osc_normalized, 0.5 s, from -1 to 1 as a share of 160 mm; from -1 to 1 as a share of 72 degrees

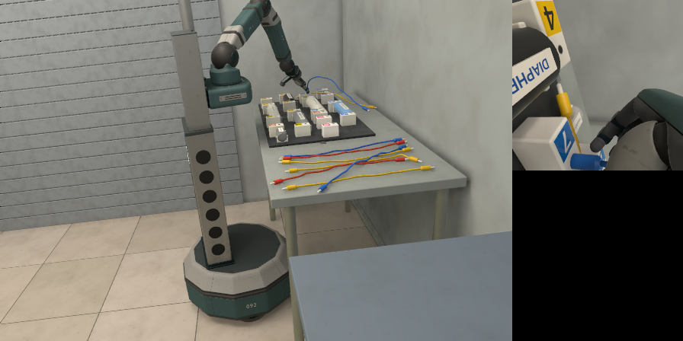R 554 435 887, 61 -5 -79, 19 98 8, 15, tips 15 26 125, 15 68 125, 6 43 74. Base. Camera -169 -1700 1371, 16 91 -39, 97 -22 -10

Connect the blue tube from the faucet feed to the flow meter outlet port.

[-0.113, 0.001, 0.436, 0.000, 0.001, 0.018, 0.70, 0.000, 0.000, 0.000, 0.000, 0.000, 0.000, 0.000, 0.000, 0.000, 0.000, 0.000, 0.000]
